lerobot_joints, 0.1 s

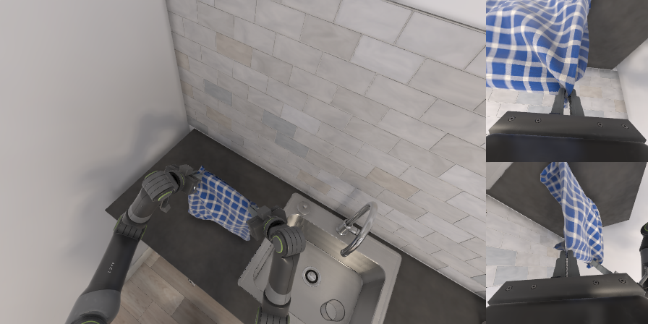R joints 68 -9 85 36 -102 -18, 629 100 500, 34 70 -63, -90 44 0, 2. L joints 53 40 110 38 -113 25, 624 330 501, 72 2 -70, -3 100 -1, 9. Torso joints 760. Camera 313 -25 1267, 49 28 -83, 56 -83 6
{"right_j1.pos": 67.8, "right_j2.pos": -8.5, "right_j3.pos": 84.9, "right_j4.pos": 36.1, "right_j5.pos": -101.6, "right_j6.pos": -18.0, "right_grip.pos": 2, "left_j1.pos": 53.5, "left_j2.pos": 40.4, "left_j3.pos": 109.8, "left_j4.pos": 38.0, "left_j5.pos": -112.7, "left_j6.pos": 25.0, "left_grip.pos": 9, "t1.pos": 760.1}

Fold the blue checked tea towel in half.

{"right_j1.pos": 71.3, "right_j2.pos": -7.2, "right_j3.pos": 80.8, "right_j4.pos": 35.0, "right_j5.pos": -98.9, "right_j6.pos": -15.6, "right_grip.pos": 0, "left_j1.pos": 59.0, "left_j2.pos": 38.3, "left_j3.pos": 102.5, "left_j4.pos": 35.6, "left_j5.pos": -114.7, "left_j6.pos": 21.3, "left_grip.pos": 5, "t1.pos": 760.1}
